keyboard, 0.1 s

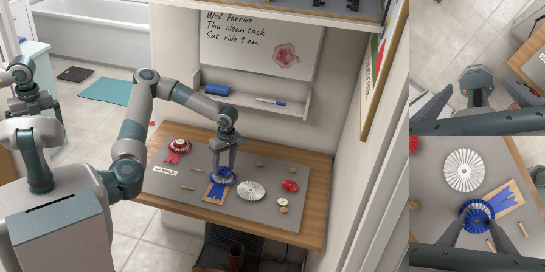R 106 1047 1219, 0 100 0, -85 0 -52, 64. L -536 789 1059, 0 100 0, 85 0 52, 128. Base. Camera 1118, 1 58 81, 100 -3 0

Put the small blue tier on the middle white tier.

R> f4 x2
